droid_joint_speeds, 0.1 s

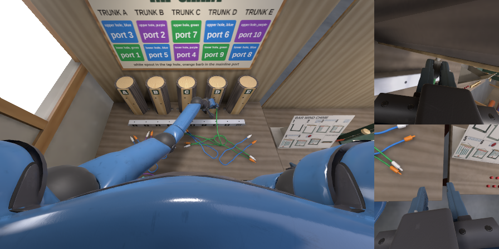R joints 86 -5 130 30 -106 -90, 211 -550 1094, 50 -21 -84, 20 -91 35, 36. L joints -30 33 51 33 -44 24, 636 -205 1004, 39 -66 -65, 0 -70 71, 15. Torso joints 831. Base. Head 0 62. Camera 94 -1 1738, 47 0 -88, 0 -100 0

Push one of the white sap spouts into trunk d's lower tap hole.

[-0.01, 0.01, -0.01, -0.01, 0.01, 0.01, 0.62, 0.01, 0.09, -0.16, 0.05, 0.05, -0.07, 1.00, 0.000, 0.000, 0.000, 0.00, 0.00, 0.00]
